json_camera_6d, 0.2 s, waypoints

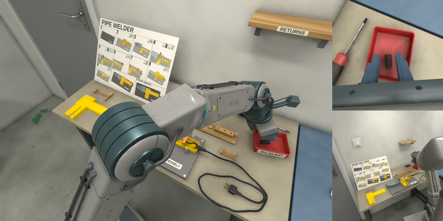R 354 81 608, 58 55 60, -1 74 -67, 27. Camera 567, -3 -67 -74
{"arm": {"position": [0.354, 0.081, 0.608], "rotation": [0.817, -0.377, -0.436, -0.014, 0.743, -0.669], "gripper": 0.027}}

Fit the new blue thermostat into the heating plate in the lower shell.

{"arm": {"position": [0.328, 0.059, 0.601], "rotation": [0.840, -0.326, -0.433, -0.046, 0.754, -0.655], "gripper": 0.027}}
